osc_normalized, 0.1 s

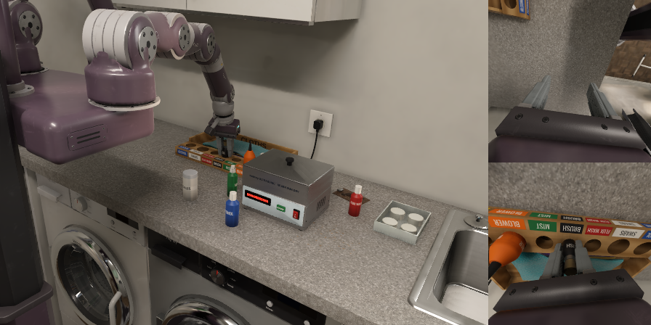R 616 -15 56, 22 7 -97, -30 95 0, 24. L 403 294 255, 0 0 -100, -100 1 0, 70. Base. Camera -423 -793 579, 76 51 -40, 57 -82 5

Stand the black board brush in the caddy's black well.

[0.002, 0.003, -0.007, 0.000, 0.000, 0.000, 0.55, 0.000, 0.000, 0.000, 0.000, 0.000, 0.000, -0.50, 0.000, 0.000, 0.000]
